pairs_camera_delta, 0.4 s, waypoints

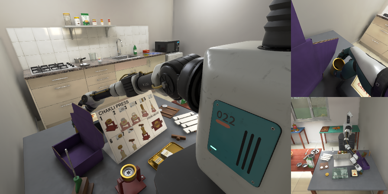R -423 185 899, -15 99 8, -91 -17 37, 39, tips 15 20 124, 24 73 125, 6 74 126, -10 41 63, -21 39 57. Base. Camera 594, -5 -91 -41

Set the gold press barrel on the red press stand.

position x=-9 y=-44 z=-2 rotation rx=+0.1 ry=-0.1 rz=+0.1 grip=-15 thumb thumb_x=+3 thumb_y=+26 thumb_z=-7 index index_x=-2 index_y=-13 index_z=-3 middle middle_x=+0 middle_y=-13 middle_z=-5 ring ring_x=+0 ring_y=+0 ring_z=-5 little little_x=+0 little_y=+0 little_z=-3 | base forward=+0 left=+0 turn_left=+0.0
